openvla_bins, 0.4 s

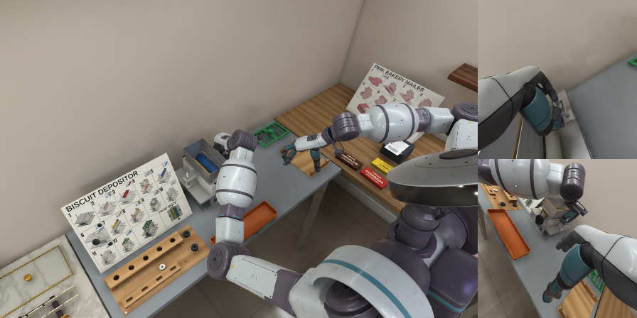R 257 20 1323, -4 68 73, -94 -27 20, 112, tips 21 -9 153, 33 121 156, 9 125 155. L -73 -18 1459, -14 60 79, 64 66 -39, 6, tips 24 -38 133, 27 -74 136, 9 -55 83. Base. Camera 2052, 4 -68 -73

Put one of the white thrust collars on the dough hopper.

128 128 128 128 128 128 241 128 128 128 128 128 128 128 128 128 128 128 128 128 128 128 16 128 131 129 127 124 130 128 128 128 128 128 128
